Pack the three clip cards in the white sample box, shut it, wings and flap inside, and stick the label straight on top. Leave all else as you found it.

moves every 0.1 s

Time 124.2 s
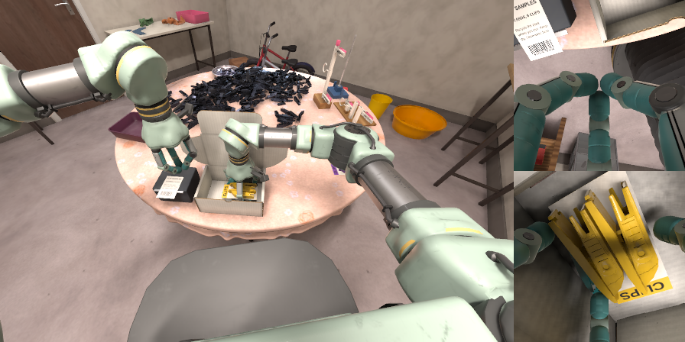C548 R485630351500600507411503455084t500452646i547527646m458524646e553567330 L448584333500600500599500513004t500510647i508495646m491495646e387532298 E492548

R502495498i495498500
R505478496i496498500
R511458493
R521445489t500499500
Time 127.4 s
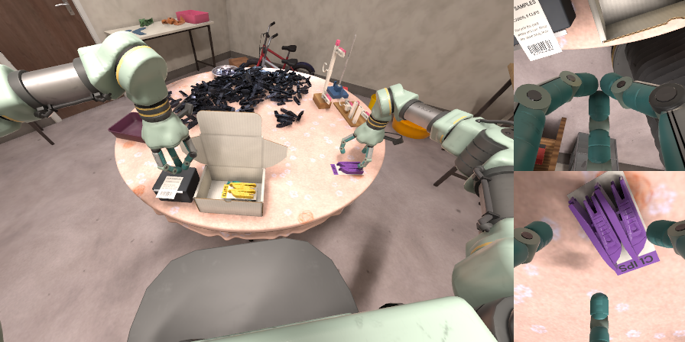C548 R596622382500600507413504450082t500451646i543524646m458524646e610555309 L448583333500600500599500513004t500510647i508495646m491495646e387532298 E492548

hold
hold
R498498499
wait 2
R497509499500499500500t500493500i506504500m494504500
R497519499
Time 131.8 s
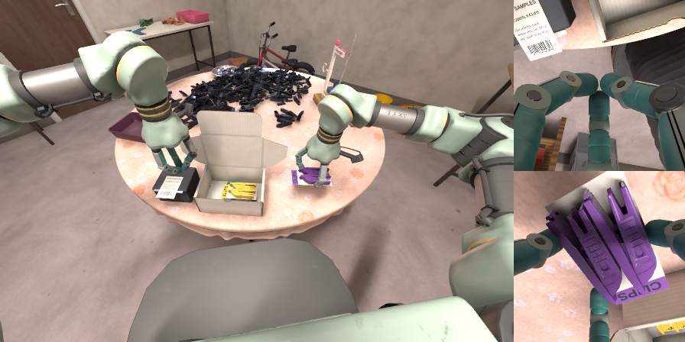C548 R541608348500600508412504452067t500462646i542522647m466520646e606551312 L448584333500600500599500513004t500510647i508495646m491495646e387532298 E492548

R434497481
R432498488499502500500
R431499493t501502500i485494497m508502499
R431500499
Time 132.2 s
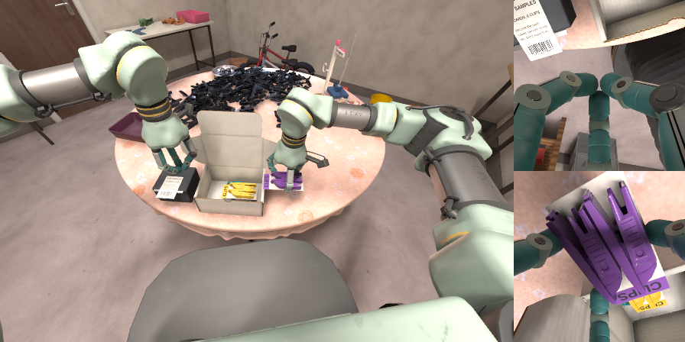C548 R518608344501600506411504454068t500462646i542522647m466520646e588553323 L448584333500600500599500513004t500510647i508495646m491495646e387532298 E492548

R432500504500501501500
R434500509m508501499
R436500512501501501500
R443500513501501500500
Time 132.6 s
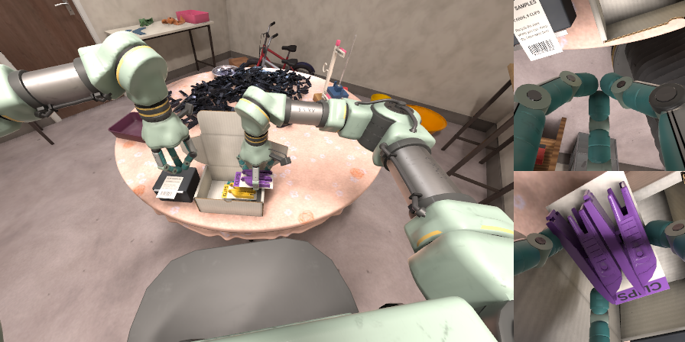C548 R495608348500600506411503455068t500462646i542523647m466520646e566553330 L448584333500600500599500513004t500510647i508495646m491495646e387532298 E492548

R451500512i485494498
R466500509
R482499504
hold
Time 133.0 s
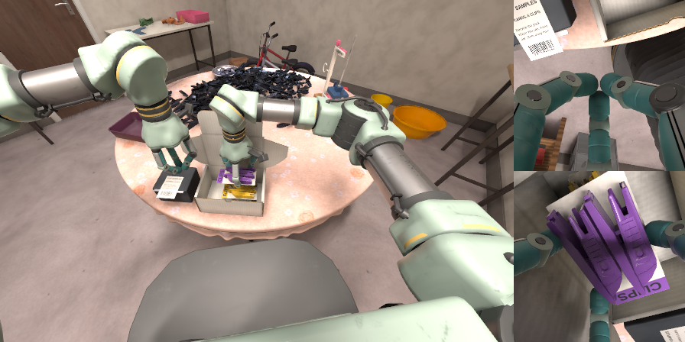C548 R483609351501600507411504455068t500462646i542523647m466520646e552553332 L448584333500600500599500513004t500510647i508495646m491495646e388532298 E492548

hold
hold
hold
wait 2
R502499500
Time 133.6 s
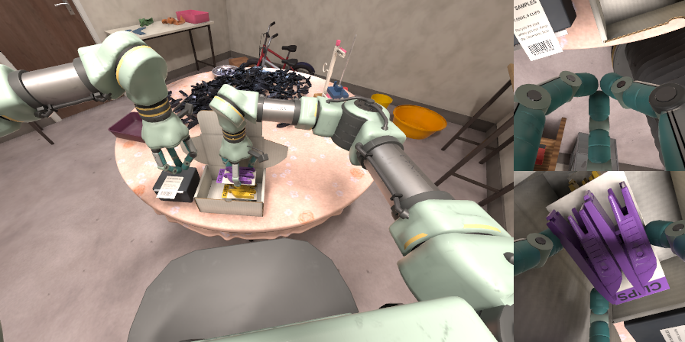C548 R483609351501600507411504455068t500462646i542523647m466520646e552553332 L448584333500600500599500513004t500510647i508495646m491495646e387532298 E492548

Ri485495497
hold
hold
hold
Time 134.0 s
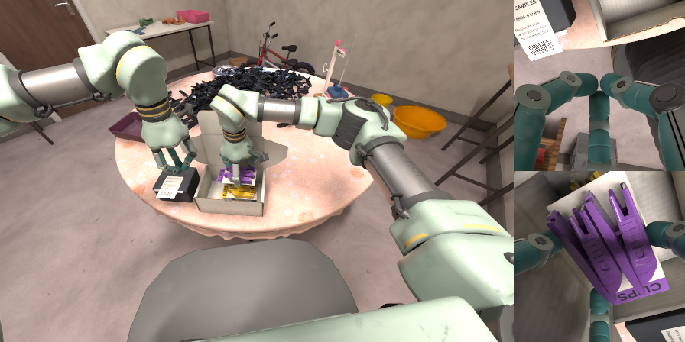C548 R484609351501600507411504455068t500462646i541523646m466520646e552553332 L448584333500600500599500513004t500510647i508495646m491495646e387532298 E492548

R501511499
R501523499
R501534499
R501533499
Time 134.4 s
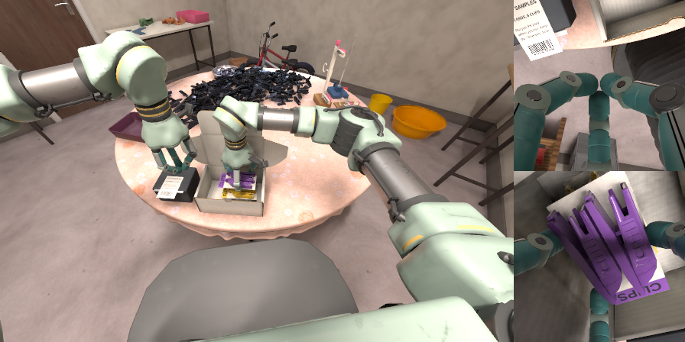C548 R484617351501600507411504455068t500462646i541523646m466520646e552557332 L448584333500600500599500513004t500510647i508495646m491495646e387532298 E492548

R501528499
R501521498
R500512499
hold
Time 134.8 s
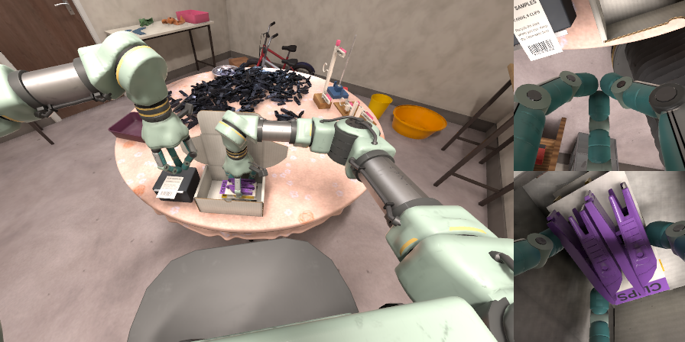C548 R484624351501600507411504455068t500462646i541523646m466520646e552563331 L448584333500600500599500513004t500510647i508495646m491495646e387532298 E492548

hold
Rt501501500
hold
Ri489496498m506500499
Ri496499500m502500500
Rt500499500i501500500m499501500
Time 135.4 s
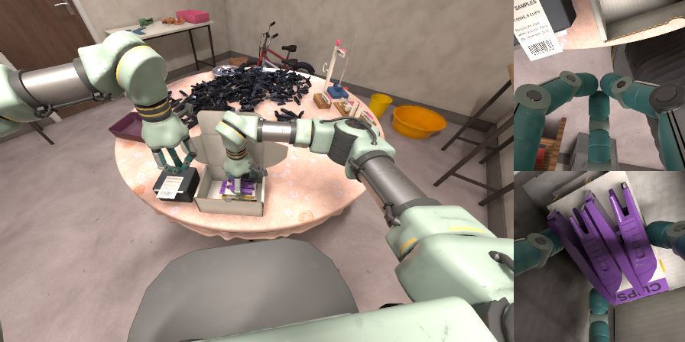C548 R484625351501600507411504455069t500462646i542524646m465519646e552564331 L448584333500600500599500513004t500510647i508495646m491495646e387532298 E492548

Rt500498500i502501500m498502500
Rt500496500i502501500m497502500
Rt500495500i503502500m496503500
Rt500492500i504503500m494504500
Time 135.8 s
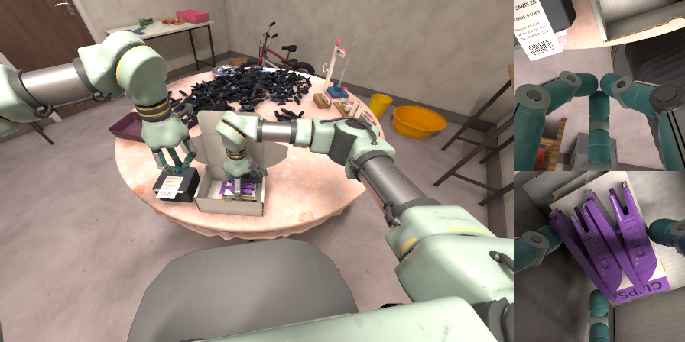C548 R484625351501600507411504455076t500458646i545525646m462522646e552564331 L448584333500600500599500513004t500510647i508495646m491495646e387532298 E492548

Rt500493500i502502500
R501499499i499500500
Ri496498500
R502496498500500501500
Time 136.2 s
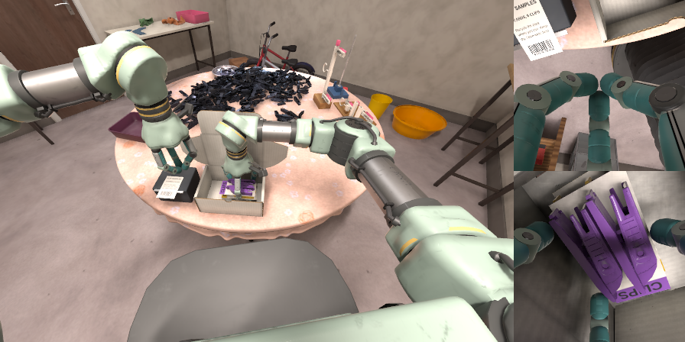C548 R484625351501600507411504455083t500452646i544526646m458524646e552564331 L448584333500600500599500513004t500510647i508495646m491495646e387532298 E492548

R506481497499499508500
R511464495498498515500
R519452493498498521500
R524451490498497523500
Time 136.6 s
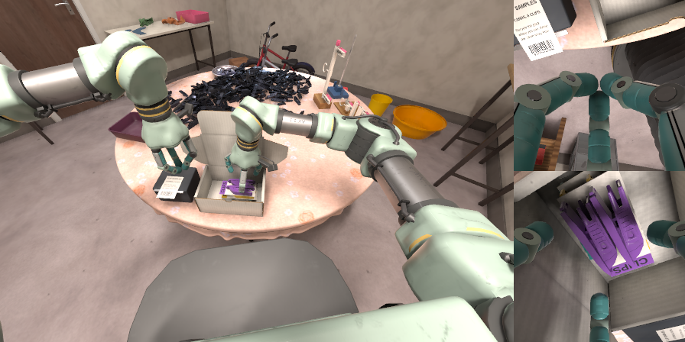C548 R487613349483598505412488454082t500452646i543525646m458524646e562563330 L448584333500600500599500513004t500510647i508495646m491495646e387532298 E492548

R529453488498497523500
R531455488498497523500
R534455490498497523500
R535455491497497523500
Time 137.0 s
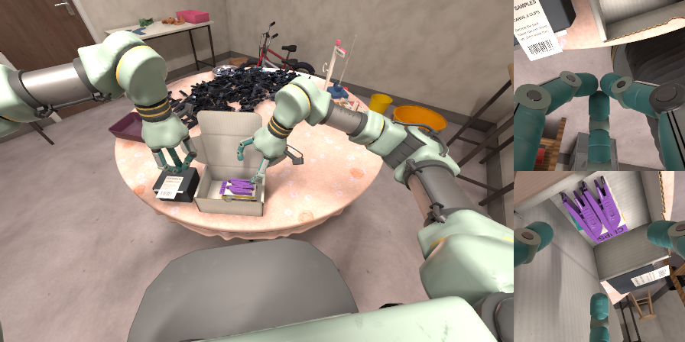C548 R497597346456590503421463451082t500452646i543525646m458524646e583565324 L448584333500600500599500513004t500510647i508495646m491495646e387532298 E492548

R536455494498497523500
R536456497498497523500
R535458502498497524500
R534459508498497524500
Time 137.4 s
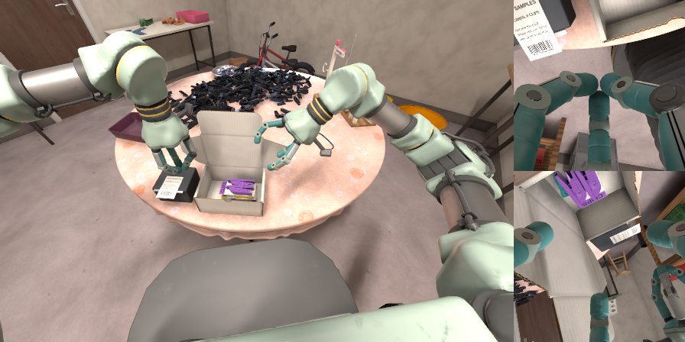C548 R509582345433574499436442450082t500452646i543525646m458524646e600568314 L448584333500600500599500513004t500510647i508495646m491495646e387532298 E492548

R530461517498497523500
R526464527499497523500
R517472538499497523500
R509481547499497524500
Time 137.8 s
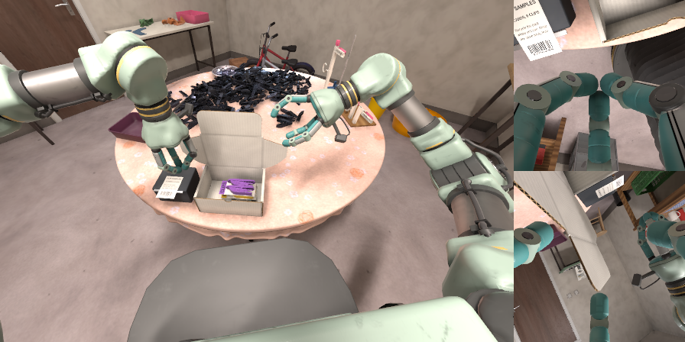C548 R517570355415553495457426448082t500452646i543525646m458524646e606570309 L448584333500600500599500513004t500510647i508495646m491495646e387532298 E492548

R500492551499498523500
R494500552499498523500
R490506547499499521500
R489507541499499519500
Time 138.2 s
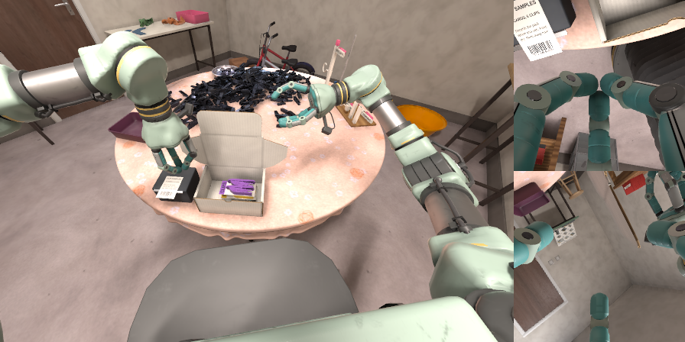C548 R515569373404528492480417449082t500452646i543525646m458524646e596575314 L448584333500600500599500513004t500510647i508495646m491495646e387532298 E492548

R492505526500500512500
R496501512500500506500
R499499501
hold
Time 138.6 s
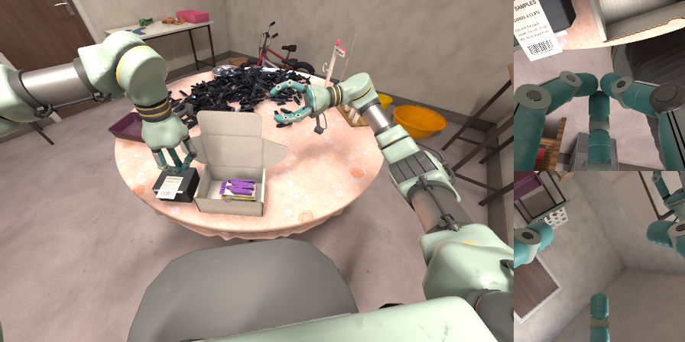C548 R514570378402520492487415449082t500452646i543525646m458524646e590577317 L448584333500600500599500513004t500510647i508495646m491495646e387532298 E492548

hold
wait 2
R499499499
R498498498
hold
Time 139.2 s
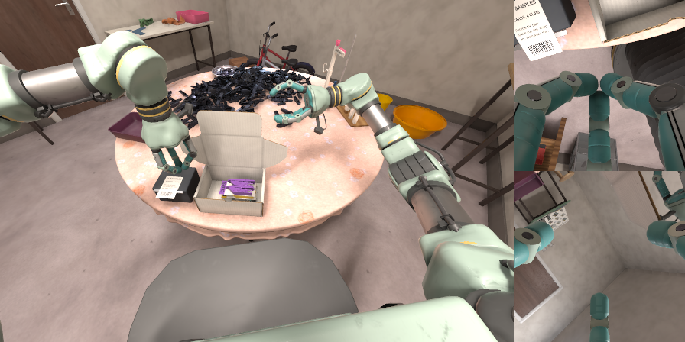C548 R514570378402521492486415449082t500452646i543525646m458524646e590577317 L448584333500600500599500513004t500510647i508495646m491495646e387532298 E492548

hold
hold
B500501499
B499510489
B497525473
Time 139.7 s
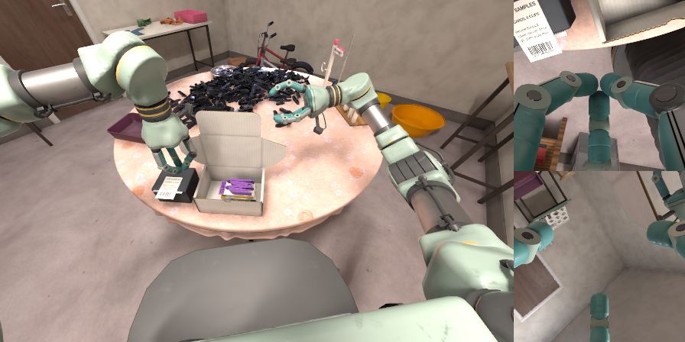C548 R513570378402520492487415449082t500452646i543525646m458524646e589577318 L447583333499600500599501513004t500510647i508495646m491495646e386531297 E492548

B496541455
B496549447
B497547449
B497536461
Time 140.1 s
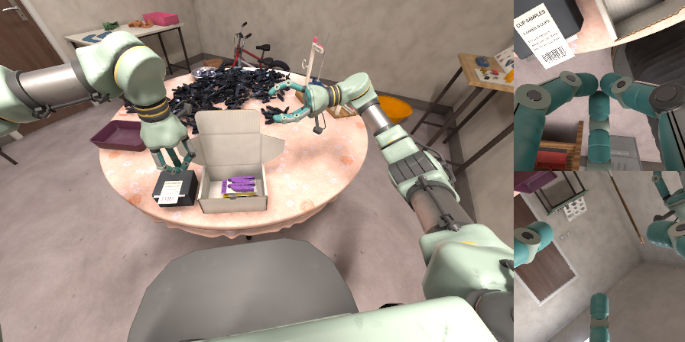C548 R513569378403521492486415449082t500452646i543525646m458524646e592577320 L448584333501600500599499513004t500510647i508495646m491495646e389532298 E492548

B498519479
R507501502
hold
hold
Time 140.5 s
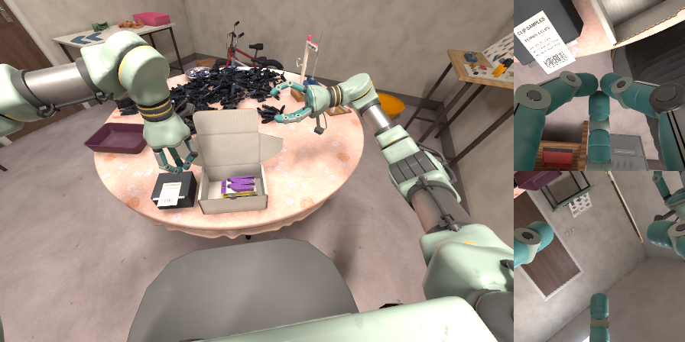C548 R514570378402520492487415449082t500452646i543525646m458524646e589577317 L448584333500600499599501512004t500510647i508495646m491495646e387531298 E492548

hold
hold
hold
hold
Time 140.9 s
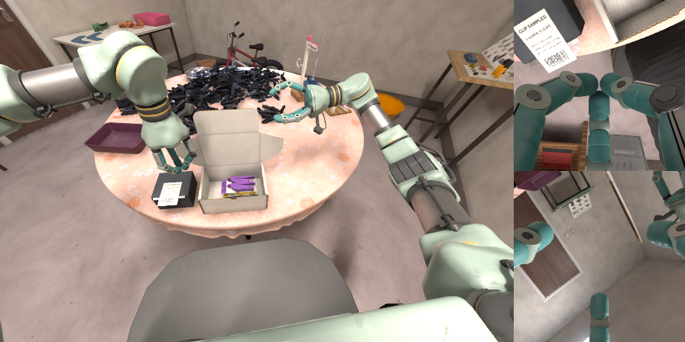C548 R513570378402521492486415449082t500452646i543525646m458524646e590577317 L448584333500600500599500513004t500510647i508495646m491495646e387532298 E492548

hold
R500499497t500503500i497498500m503498500 L495503500500493500500t500504500i503498500m497498500
R499499495t500512500i490494500m510494500 L487508500500486500500t500512500i511494500m490494500
R499499493i490494500m510494500 L481512501500480500500t500518500i515491500m485491500
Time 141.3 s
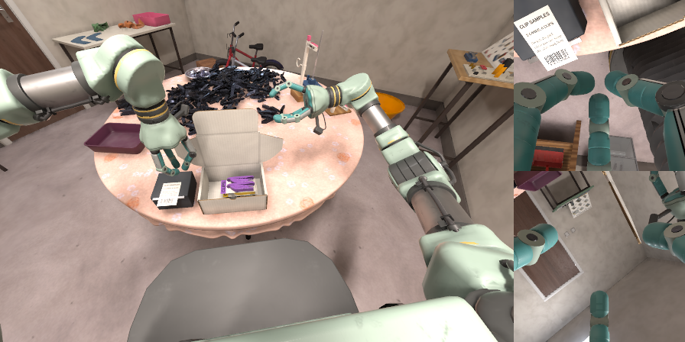C548 R513570377402520492486415449070t500458646i538522647m463522646e590577317 L445585333500600500598500522016t500517647i513492646m487492646e386533297 E492548

R499498492t500511500i490494500m510494500 L480513501500479500500t500514500
R499498492t500511500i490494500m510494500 L481512502500479500500
R499498492t500511500i490494500m510494500 L482512502500479500500
R499499493t500511500i490494500m510494500 L482513502500480500500
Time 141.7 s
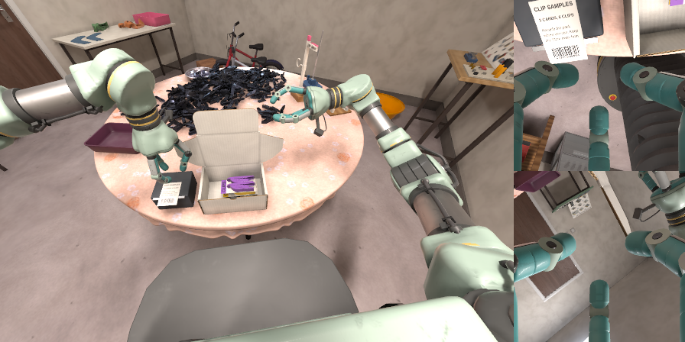C548 R513570375402521492486415449043t500472646i526515647m474515646e591579316 L439590334500600499589500546039t500528647i523486646m476486646e382537295 E492548

R499499493t500509500i490494500m509495500 L481513501500480500500
R499499493t500502500i496498499m504498499 L481513502501479500500
R499499492t500501500i498499500m502499500 L481512502501479500500
R499499493t500501500i498499499m502499499 L482512502500479500500
